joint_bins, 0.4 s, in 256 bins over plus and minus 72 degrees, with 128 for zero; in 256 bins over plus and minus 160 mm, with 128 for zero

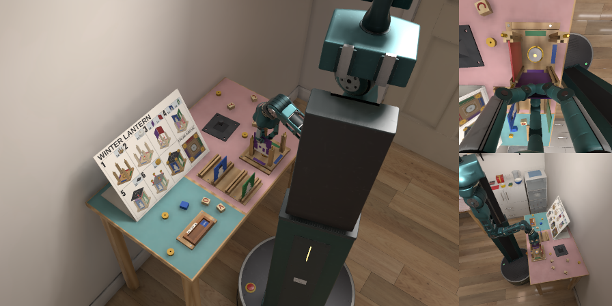R joints -67 -10 120 -15 -73 -155, 219 264 148, -2 2 -100, -74 -68 0, 0, tips 0 -7 151, 6 3 152, -10 6 152. Torso joints 812. Base. Camera -913 43 1469, 60 19 -78, 31 -95 1

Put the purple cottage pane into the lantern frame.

128 127 116 127 140 131 8 128 132 126 123 125 124 132 126 124 128 128 128 128
